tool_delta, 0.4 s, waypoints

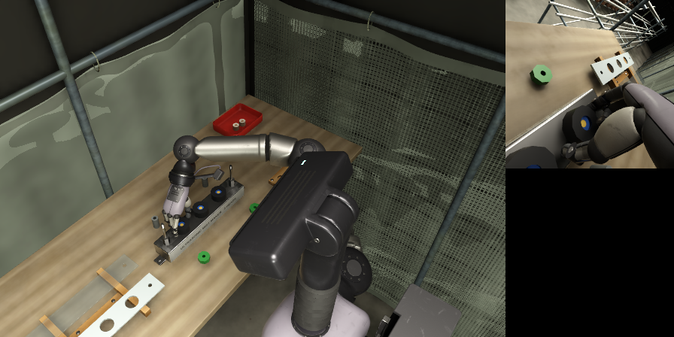R -191 915 715, 1 100 1, -39 1 -92, 35, tips 12 7 105, 13 72 106, 5 37 62, -8 34 55. Base. Camera 977, -1 71 71, 100 1 0

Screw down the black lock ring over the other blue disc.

R501501500498499402500t500500500i500500500m500499500r500501500 B500500500
